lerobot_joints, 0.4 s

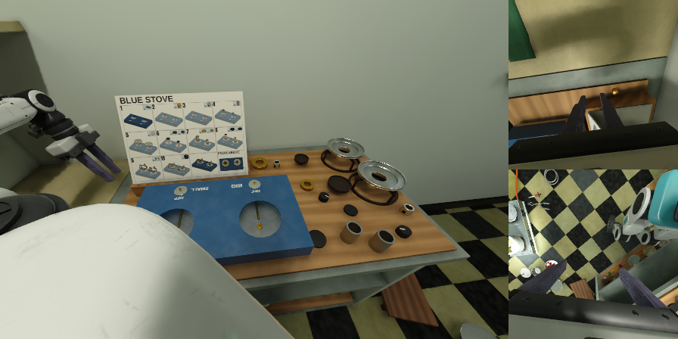R joints 114 103 -84 141 -70 113 -139, 220 -380 211, 0 0 -100, 0 100 0, 128. L joints 86 116 -91 65 108 -88 -95, 148 729 107, 18 -17 -97, 68 73 -1, 34. Torso joints 362. Base. Head 40 41. Camera 134 54 519, 58 48 -66, 64 -76 0
{"right_j1.pos": 113.8, "right_j2.pos": 103.3, "right_j3.pos": -83.6, "right_j4.pos": 140.7, "right_j5.pos": -69.5, "right_j6.pos": 112.5, "right_j7.pos": -138.8, "right_grip.pos": 100, "left_j1.pos": 85.9, "left_j2.pos": 116.2, "left_j3.pos": -91.1, "left_j4.pos": 65.0, "left_j5.pos": 108.0, "left_j6.pos": -88.1, "left_j7.pos": -94.9, "left_grip.pos": 27, "t1.pos": 362.3, "forward.pos": 0.0, "left.pos": 0.0, "turn_left.pos": 0.0, "pan.pos": 40.1, "tilt.pos": 41.3}

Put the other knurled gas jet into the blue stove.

{"right_j1.pos": 113.8, "right_j2.pos": 103.3, "right_j3.pos": -83.6, "right_j4.pos": 140.7, "right_j5.pos": -69.5, "right_j6.pos": 112.6, "right_j7.pos": -138.8, "right_grip.pos": 100, "left_j1.pos": 87.9, "left_j2.pos": 100.6, "left_j3.pos": -99.1, "left_j4.pos": 43.1, "left_j5.pos": 113.6, "left_j6.pos": -85.8, "left_j7.pos": -102.5, "left_grip.pos": 27, "t1.pos": 362.3, "forward.pos": 0.0, "left.pos": 0.0, "turn_left.pos": 0.0, "pan.pos": 40.1, "tilt.pos": 41.3}
